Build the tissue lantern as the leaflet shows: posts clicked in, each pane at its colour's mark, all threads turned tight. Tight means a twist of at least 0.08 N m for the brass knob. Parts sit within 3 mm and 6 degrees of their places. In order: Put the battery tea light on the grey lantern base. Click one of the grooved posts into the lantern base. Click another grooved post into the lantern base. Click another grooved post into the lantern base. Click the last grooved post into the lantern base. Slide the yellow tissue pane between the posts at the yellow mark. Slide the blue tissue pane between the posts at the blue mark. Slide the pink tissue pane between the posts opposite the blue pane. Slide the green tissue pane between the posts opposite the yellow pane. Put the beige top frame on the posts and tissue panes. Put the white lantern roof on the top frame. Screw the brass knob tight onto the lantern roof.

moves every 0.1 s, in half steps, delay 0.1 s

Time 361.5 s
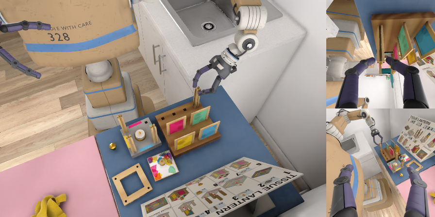C559 R412612363582557511497523403126t500426646i500574647e310603350 L526682379439574473541500409024t500520646i500480647e556617451

hold
Lt500496501i500505500
hold
Lt500496500i500505500
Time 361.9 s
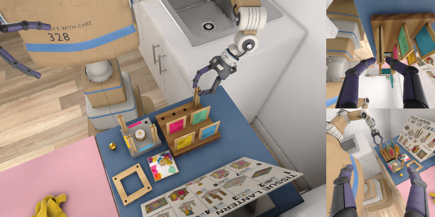C559 R412612363582556511497523403126t500426646i500574647e310603350 L526682379439575473541500409021t500519646i500481647e556617451

Lt500494500i500505500
Lt500494500i500505500
Lt500493497i500511496
Lt500480489i500531483
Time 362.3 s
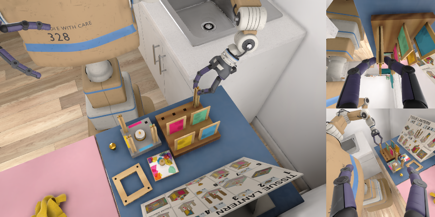C559 R412612363582556511497523403126t500426646i500574647e310603350 L526682379439575473541500409014t500515647i500484648e556617451

Lt500469480i500546467
Lt500466477i500548462
Li500548463
Lt500467479
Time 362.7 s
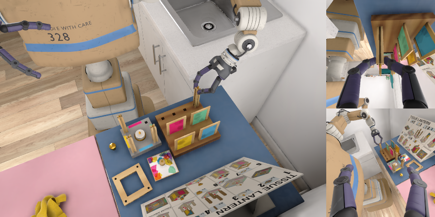C559 R412612363582556511497523403126t500426646i500574647e310603350 L526682379439575473541500409010t500512645i500486646e556617451

hold
hold
L497478502
L496462500
L484458498
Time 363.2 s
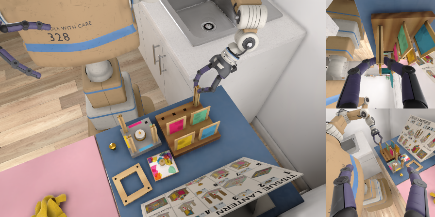C559 R412612363582557511497523403126t500426646i500574647e310603350 L526680379439575473541500409010t500512645i500486646e556617451

L468458492
L444474484
L424490475
L412498471498498501500
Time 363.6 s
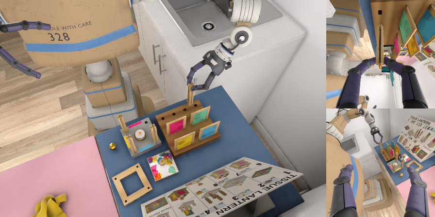C559 R412612363582557511497523403126t500426646i500574647e310603350 L517674376439575473541500409010t500512645i500486646e556616451

L406500468e503496465
L404500469498498501500e501490454
L407500470e498492442
L407500470500496500500
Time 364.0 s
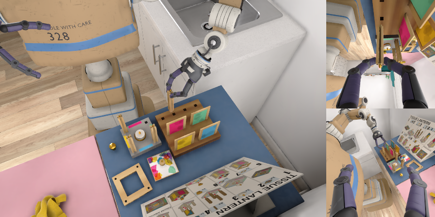C559 R412612363582557511497523403126t500426646i500574647e310603350 L497674369440575472542500409010t500512645i500486646e556615443

L409500471
L416500473498498501500
L426502479
L451508487
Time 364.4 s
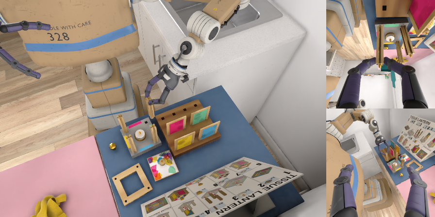C559 R412612363582557511497523403126t500426646i500574647e310603350 L478675362440575471543500410010t500512645i500486646e554614428

L478514495
L492512498
L496506500
L497502502
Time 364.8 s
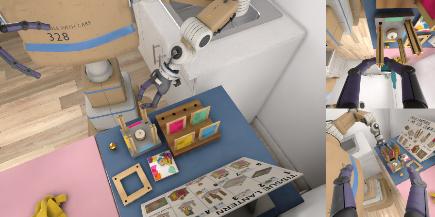C559 R412612363582556511497523403126t500426646i500574647e310603350 L474678361440574471543500410010t500512645i500486646e553616421

L498500501
hold
Lt500468480i500548462
hold
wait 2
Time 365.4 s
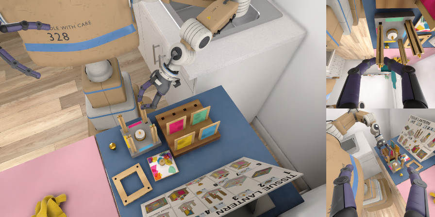C559 R412612363582556511497523403126t500426646i500574647e310603350 L473678360440574471543500410010t500512645i500486646e553616421

hold
L499498503
hold
L499498503
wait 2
L504502500502502503500
L508506497503506505500
L506504498
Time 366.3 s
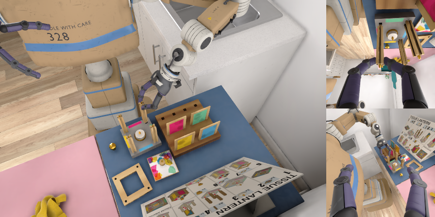C559 R412612363582556511497523403126t500426646i500574647e310603350 L474679360438574472542501409010t500512645i500486646e553617421

hold
L499502503
L498504504
L498506501
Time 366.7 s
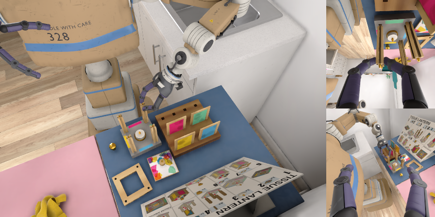C559 R412612363582556511497523403126t500426646i500574647e310603350 L475680360437573473541502409010t500512645i500486646e553617421

L498506501
L498504501
hold
hold
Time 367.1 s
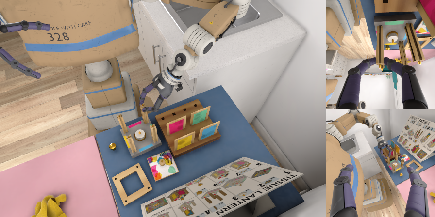C559 R412612363582556511497523403126t500426646i500574647e310603350 L475682360437573473541502409010t500512645i500486646e553618421

hold
L499506503
L499514503
L499520503
L499522503t500469481
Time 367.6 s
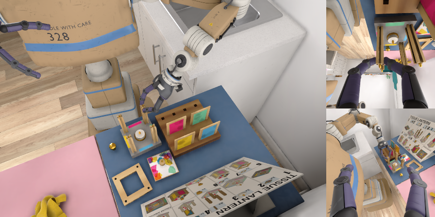C559 R412612363582556511497523403126t500426646i500574647e310603350 L475683360437573473541502409010t500512645i500486646e553619421

L500522504
L500518504503500498500t500467479i500547465
L500506504
L500496504
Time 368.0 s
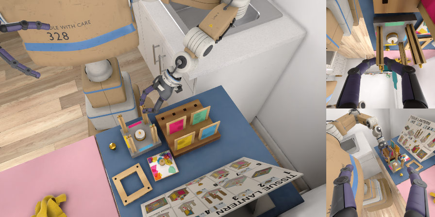C559 R412612363582556511497523403126t500426646i500574647e310603350 L474684360437572473541501409009t500512645i500486645e552619421

L500492504
hold
hold
hold
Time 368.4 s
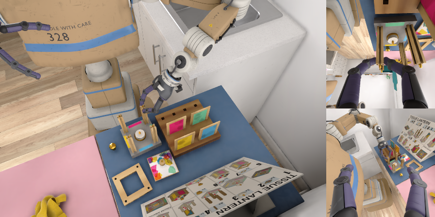C559 R412612363582556511497524403126t500426646i500574647e310603350 L474683360437573474541503409010t500512645i500486646e552619420

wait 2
L500496504t500482491i500528486
L500498504t500501500i500501500
Lt500502500i500498500
L499494503t500503500i500496500
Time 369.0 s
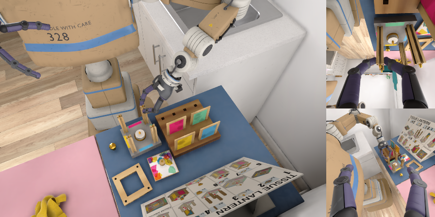C559 R412612363582556511497523403126t500426646i500574647e310603350 L474683360437573474541502409011t500514645i500486646e552619421

L499478503t500503500i500496500
L501460502t500498499i500501499
L510444493501500497500i500502500
L521440484t500498500
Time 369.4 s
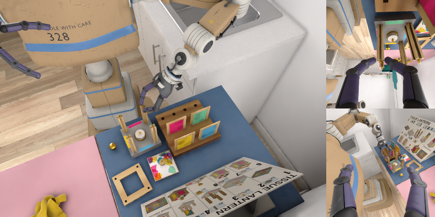C559 R412612363582556511497523403126t500426646i500574647e310603350 L475679360437573474541502409018t500517645i500482646e553617421

L541460468503500493500t500501501e494470487
L561488454502500489500i500500501
L571504447503502486500t500502501i500499500
L576512444505502485500
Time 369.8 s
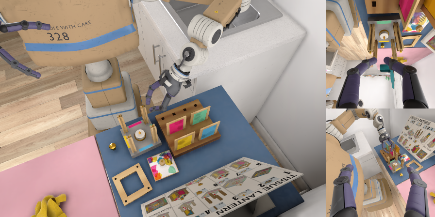C559 R412612363582556511497523403126t500426646i500574647e310603350 L484672353441577475541501409015t500516646i500484646e552612419

L576514444505500485500
L574514445503500486500
L572514449503500486500
L562512455503500486500
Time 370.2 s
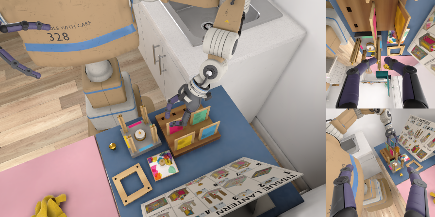C559 R412612363582556511497523403126t500426646i500574647e310603350 L501675341448583478540501408017t500517646i500483646e548609410

L540516469
L517520486
L508516497
L503508501
